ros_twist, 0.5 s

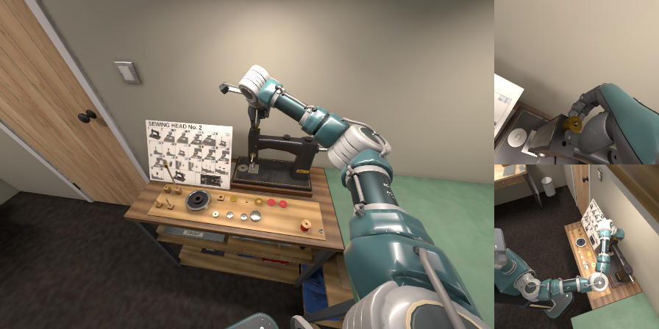R 686 -275 297, 0 1 -100, 82 -58 0, 19, tips 15 28 124, 24 62 126, 6 63 126, -10 41 58, -21 41 52. Base. Head -21 44. Camera 133 -34 653, 67 -25 -69, -35 -94 0

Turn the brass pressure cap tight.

twist: {linear: {x: 0.000, y: -0.001, z: 0.000}, angular: {x: 0.00, y: 0.00, z: -0.04}}
gripper: {position: 0.025}
thumb: {thumb_x: -0.003, thumb_y: -0.041, thumb_z: 0.010}
index: {index_x: 0.003, index_y: 0.028, index_z: 0.007}
middle: {middle_x: 0.001, middle_y: 0.029, middle_z: 0.011}
ring: {ring_x: 0.000, ring_y: 0.000, ring_z: 0.000}
little: {little_x: 0.000, little_y: 0.000, little_z: 0.000}
cmd_vel: {linear: {x: 0.000, y: 0.000}, angular: {z: 0.000}}
head: {pan: 0.00, tilt: 0.00}
